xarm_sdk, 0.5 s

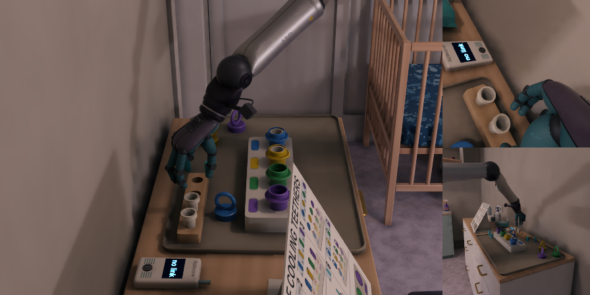R 748 175 108, -1 0 -100, 88 48 -1, 49, tips 15 15 124, 24 79 125, 6 78 125, -10 40 66, -21 39 59. Base. Camera 665 1368 839, 2 -87 -48, -100 0 -4
arm.set_servo_cartesian([747.6, 174.7, 107.9, -179.5, 0.0, 118.7])
arm.set_gripper_position(430)
arm.move_thumb(14.7, 14.9, 124.1)
arm.move_index(23.6, 78.6, 125.4)
arm.move_middle(6.0, 78.4, 124.9)
arm.move_ring(-9.6, 40.2, 65.7)
arm.move_little(-21.5, 38.9, 59.4)
base.move(0.0, 0.0, 0.0)

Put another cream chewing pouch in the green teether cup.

arm.set_servo_cartesian([758.7, 182.5, 97.2, -180.1, 0.1, 120.0])
arm.set_gripper_position(431)
arm.move_thumb(14.8, 15.0, 124.1)
arm.move_index(23.6, 78.9, 124.8)
arm.move_ring(-9.6, 40.2, 65.9)
arm.move_little(-21.3, 38.9, 59.4)
base.move(-0.1, 0.1, 0.0)
